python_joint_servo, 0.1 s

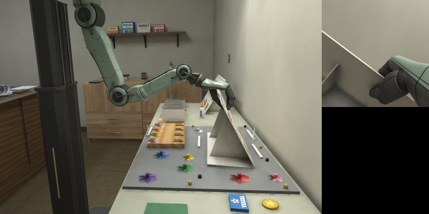R joints 10 14 103 2 -60 -3, 724 -82 223, 35 -5 -94, 93 -12 35, 0, tips 20 47 148, 27 64 150, 5 65 150, -16 64 145. Torso joints 745. Base. Camera 476 -1281 498, -5 97 -22, 100 5 -2
arm.servo_j([0.168, 0.241, 1.804, 0.040, -1.044, -0.044])
arm.gripper.move(0.000)
arm.move_thumb(0.020, 0.047, 0.148)
arm.move_index(0.027, 0.064, 0.150)
arm.move_middle(0.005, 0.065, 0.150)
arm.move_ring(-0.016, 0.064, 0.145)
torso.move(0.745)
base.move(0.000, 0.000, 0.000)

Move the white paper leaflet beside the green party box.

arm.servo_j([0.165, 0.280, 1.773, 0.035, -1.051, -0.038])
arm.move_thumb(0.023, 0.070, 0.140)
arm.move_index(0.026, 0.051, 0.145)
arm.move_middle(0.005, 0.059, 0.147)
arm.move_ring(-0.016, 0.062, 0.144)
